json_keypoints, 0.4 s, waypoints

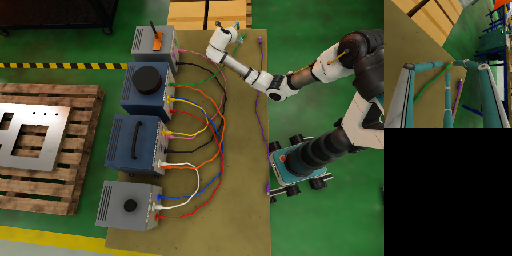R 210 -736 69, -51 -55 -66, -86 34 38, 31, tips 0 -22 199, 19 11 200, -19 11 199. Base. Camera 580 96 1089, 2 -34 -94, -96 27 -12
{"arm": {"points": [270.7, -670.2, 149.2, 231.8, -744.6, 59.6, 187.6, -727.2, 79.1], "thumb": [0.0, -22.2, 199.3], "index": [19.1, 11.3, 199.6], "middle": [-19.0, 10.8, 199.2]}, "base": [0.0, 0.0, 0.000]}

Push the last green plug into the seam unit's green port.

{"arm": {"points": [256.0, -676.2, 134.6, 212.3, -753.0, 49.5, 169.2, -733.8, 69.7], "thumb": [0.0, -22.0, 198.7], "index": [18.9, 11.3, 199.7], "middle": [-19.2, 11.0, 199.3]}, "base": [0.1, -0.2, 0.000]}
